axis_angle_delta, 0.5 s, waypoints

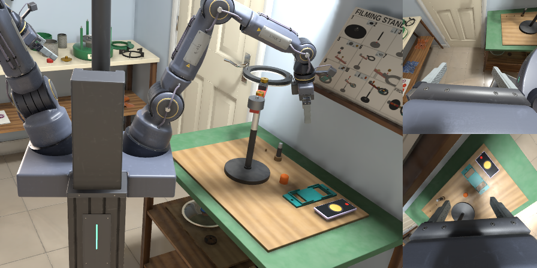R 53 -682 1118, 2 -26 -96, -96 25 -9, 95. L 370 204 1194, 46 -61 -64, -87 -44 -20, 110. Base. Camera -1337 -54 1717, 88 -17 -44, -14 -98 10

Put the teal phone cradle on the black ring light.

right position: -4.5 -3.5 -11.0; rotation: 0.02 0.33 0.94 16.6
left position: 0.0 0.0 0.0
base: 0.0 0.0 0.0
